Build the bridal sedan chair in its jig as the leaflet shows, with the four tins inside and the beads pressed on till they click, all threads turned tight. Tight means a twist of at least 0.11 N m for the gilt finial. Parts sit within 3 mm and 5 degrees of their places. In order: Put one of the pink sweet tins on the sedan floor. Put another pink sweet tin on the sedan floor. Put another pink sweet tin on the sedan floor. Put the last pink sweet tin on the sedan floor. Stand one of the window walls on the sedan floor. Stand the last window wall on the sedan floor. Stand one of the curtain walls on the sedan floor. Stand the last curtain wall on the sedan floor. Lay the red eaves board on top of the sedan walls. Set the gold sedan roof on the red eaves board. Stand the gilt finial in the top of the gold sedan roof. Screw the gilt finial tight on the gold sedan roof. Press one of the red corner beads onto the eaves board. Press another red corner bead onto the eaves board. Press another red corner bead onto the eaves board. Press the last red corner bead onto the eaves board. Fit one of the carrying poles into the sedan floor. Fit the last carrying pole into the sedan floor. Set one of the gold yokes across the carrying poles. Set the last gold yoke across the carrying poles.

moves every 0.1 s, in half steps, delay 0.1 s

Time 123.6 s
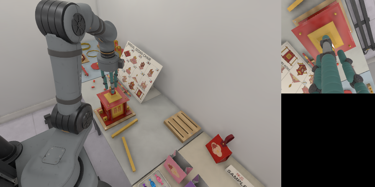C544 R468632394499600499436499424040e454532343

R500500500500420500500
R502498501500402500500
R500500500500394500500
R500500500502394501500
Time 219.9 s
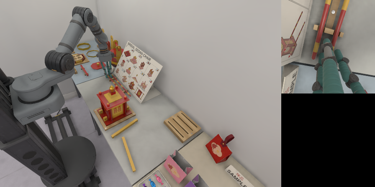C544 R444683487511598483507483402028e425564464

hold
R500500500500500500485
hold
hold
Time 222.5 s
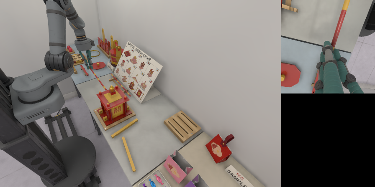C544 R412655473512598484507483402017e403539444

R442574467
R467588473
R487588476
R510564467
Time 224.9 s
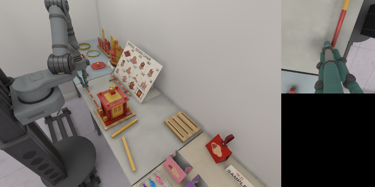C544 R408679450511598483507482402017e402548449

R530498458e528498468
R527500461e526500469
R523502466e523502466
R524502464e522502461
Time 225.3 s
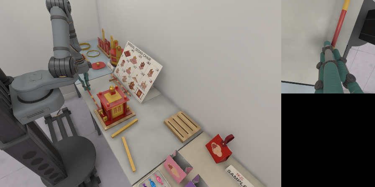C544 R414678441511598484507483402017e407548441

R526498463e524500462
R530498458e528498457
R532500452e529500453
R536502447
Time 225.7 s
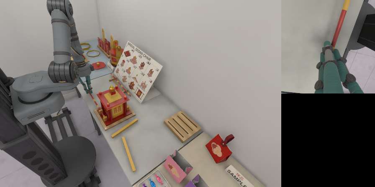C544 R419678433511598484507483402017e412548432

R536500447
R535500449
R535500449498500499500
R532500452
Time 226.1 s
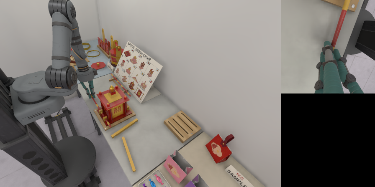C544 R427678422511598484507483402017e419548423

R528500457
R522500468
R514498479
R508498490
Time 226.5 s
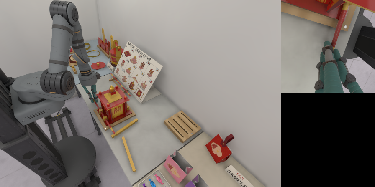C544 R433679413511598483508483402017e424548415

Re493508461
R500500500
hold
hold
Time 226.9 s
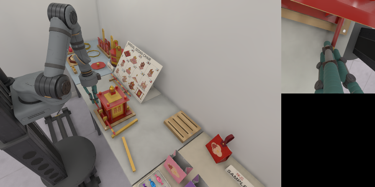C544 R434678411511598483507482402017e423549410

hold
hold
R500500500500500500511
hold
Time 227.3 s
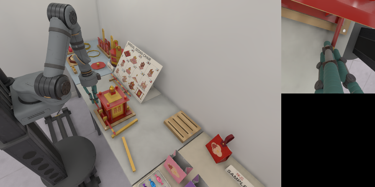C544 R434678411511598483507482402017e423549410

hold
hold
hold
hold
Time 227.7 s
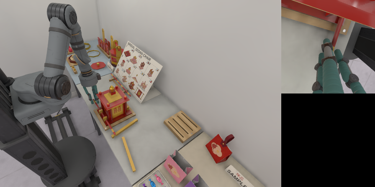C544 R434678412511598483507482402028e423549410

R498480506e494484481
R498462512e492472469
R499464521
R504480531500500500500
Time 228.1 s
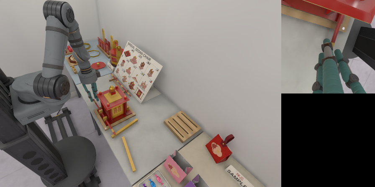C544 R434673413511598483507482402028e422546406

R512486551
R514486567
R518486587
R521486601
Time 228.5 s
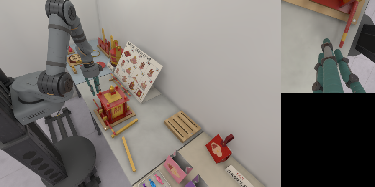C544 R436670425511598483507482402028e423545409

R524490606
R521492601
R517496583
R514498562
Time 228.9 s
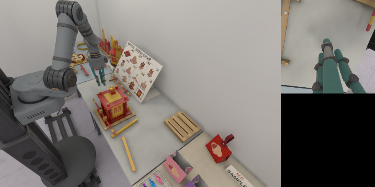C544 R440668447511598483507482402028e426548422

R512500551
R513500553
R517504572
R520506592
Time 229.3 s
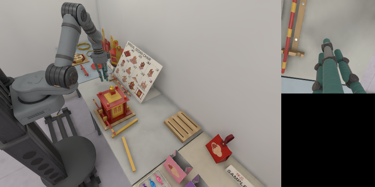C544 R443668459511598483507482402028e428552430

R521510603
R522514605
R521520601
R520526592
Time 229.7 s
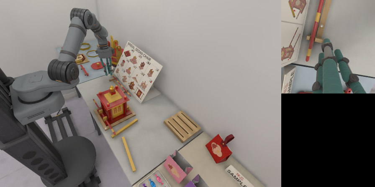C544 R448670481511598482507482402028e430561445

R515532565
R511532536
R506520513
R503506503
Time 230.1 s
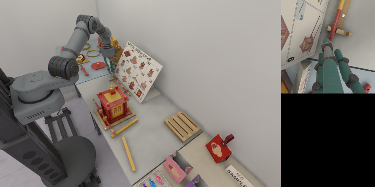C544 R451677493511598482507481402028e430572457

hold
hold
R501514498
R504528495502502501500
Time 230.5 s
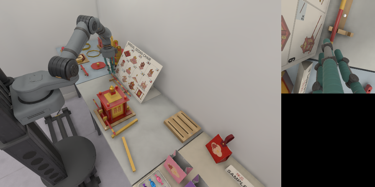C544 R451677493511598483507482402028e431572457

R505532493
R504528495
R501516496
hold
